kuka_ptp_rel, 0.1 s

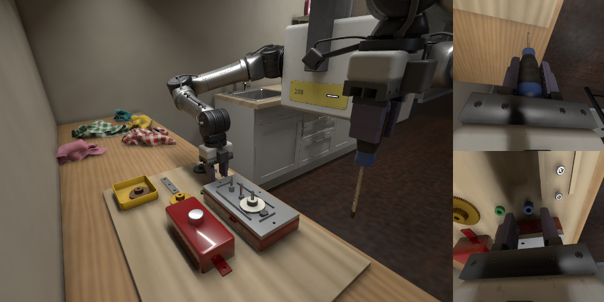R joints 74 37 -97 119 71 -83 -4, 406 -117 64, 0 0 -100, -100 3 0, 37. L joints 94 65 -75 123 102 -104 149, 407 303 317, 0 0 -100, -100 3 0, 29. Torso joints 383. Base. Camera 761 436 427, -53 -75 -40, -80 59 -3

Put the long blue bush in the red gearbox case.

R: PTP_REL {A1 -0.68, A2 -0.10, A3 -0.35, A4 -0.44, A5 -0.81, A6 0.48, A7 -0.11}
L: GRIP(0.3)
